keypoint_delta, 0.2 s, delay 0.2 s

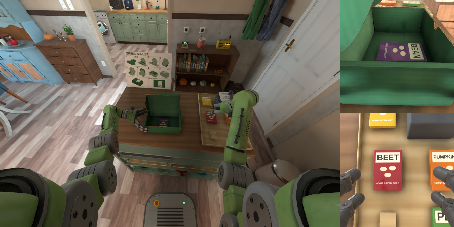R 322 544 470, 4 87 49, 100 1 -8, 92, tips 18 -54 147, 18 54 146, -18 54 146, -18 -54 146. L -143 635 471, 95 30 -5, -6 0 -100, 126, tips 19 81 138, 18 -86 137, -18 -81 140, -18 79 141. Base. Head 0 50. Camera 1578, 0 77 64, 100 0 0

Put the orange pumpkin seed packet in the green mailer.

R593506530508498507499496506t500500500i500500500m500500500r500500500 L501502500499502500499503500t501481506i500527510m500572504r500429503 B500500500 E500500
